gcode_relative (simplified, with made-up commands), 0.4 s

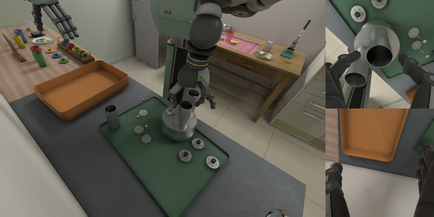R 436 -389 337, 0 0 -100, 0 100 0, 126, tips 0 -75 145, 23 74 147, 0 74 147, -23 74 147. L 462 150 211, 0 0 -100, 50 -87 0, 64, tips 0 41 145, 23 -89 139, 0 -40 146, -23 -89 139. Base. Camera 852 188 560, -67 -21 -71, -36 93 7

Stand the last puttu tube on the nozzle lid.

T1 G91 G1 X-0.1 Y0.3 Z0.2
T2 G91 G1 X4.1 Y-22.4 Z40.6 A-0.1 B-0.1 C0.8 S68.9
T2 M100 (index) 0.0 -8.6 -6.3
T2 M100 (ring) 0.0 -8.0 -6.4
